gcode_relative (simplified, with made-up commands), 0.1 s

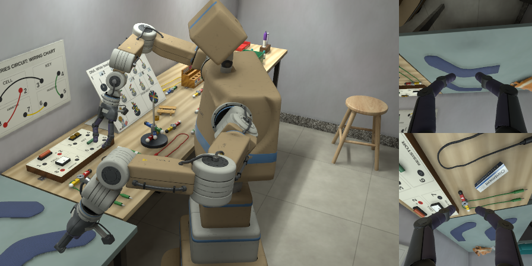R 464 -68 127, 29 24 -93, -64 77 0, 38, tips 0 -28 146, 0 27 147. L 467 465 151, 44 -27 -86, 52 85 0, 38, tips 0 27 145, 0 -27 146. Base. Camera 228 1270 910, -8 -87 -49, -100 8 3

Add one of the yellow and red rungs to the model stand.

T1 G91 G1 X10.1 Y11.3 Z-9.5 A-0.1 B0.0 C-3.7 S37.8
T2 G91 G1 X0.0 Y0.0 Z0.0 A0.0 B0.0 C0.0 S38.1
